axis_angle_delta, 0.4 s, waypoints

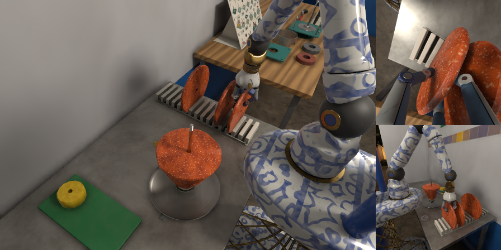R 355 -221 153, 0 0 -100, 100 -2 0, 6, tips 0 -16 147, 5 6 144, -7 6 144. Base. Camera 173 558 767, 33 -62 -71, -85 -53 7

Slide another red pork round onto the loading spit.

position: 0.0 0.0 0.6; rotation: -0.07 -0.25 0.97 0.2; gripper: 1.4; thumb: 0.0 2.5 -1.5; index: -2.1 -1.9 -1.9; middle: 1.9 -1.7 -1.6
base: 0.0 0.0 0.0
